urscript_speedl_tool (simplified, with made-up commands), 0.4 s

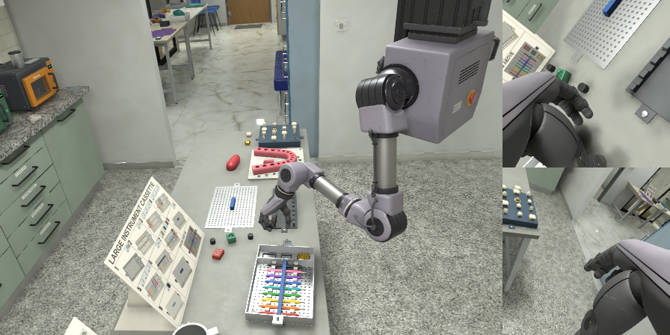R 627 614 1892, 0 100 0, -68 0 73, 96, tips 15 -12 123, 26 105 124, 5 106 125, -16 106 122, -40 102 103. L 29 871 1088, 20 97 -16, 93 -24 -27, 48, tips 15 -15 124, 23 -78 125, 5 -79 125, -11 -40 66, -27 -37 59. Base. Camera 946, -4 50 87, 100 8 0

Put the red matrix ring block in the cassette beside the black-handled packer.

right: speedl(in_tool([0.000, 0.000, 0.000, 0.00, 0.00, 0.00]), a=5)
right: rq_move(0)
right: set_thumb([0.000, 0.000, 0.000])
right: set_index([0.000, 0.000, 0.000])
right: set_middle([0.000, 0.000, 0.000])
right: set_ring([0.000, 0.000, 0.000])
right: set_little([0.000, 0.000, 0.000])
left: speedl(in_tool([0.000, 0.000, 0.000, 0.00, 0.00, 0.00]), a=5)
left: rq_move(127)
left: set_thumb([0.000, 0.000, 0.000])
left: set_index([0.000, 0.000, 0.000])
left: set_middle([0.000, 0.000, 0.000])
left: set_ring([0.000, 0.000, 0.000])
left: set_little([0.000, 0.000, 0.000])
set_base([0.028, 0.013, -0.075])
